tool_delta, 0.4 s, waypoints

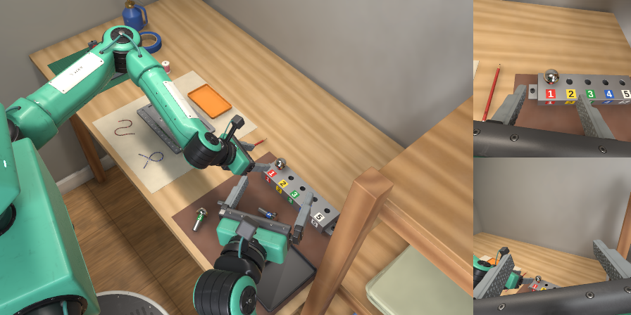R 73 627 410, 40 7 91, 91 -16 -39, 110. L 67 926 719, 67 63 39, 50 0 -87, 70. Camera 1922, 1 79 61, 100 -1 0

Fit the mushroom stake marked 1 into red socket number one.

done
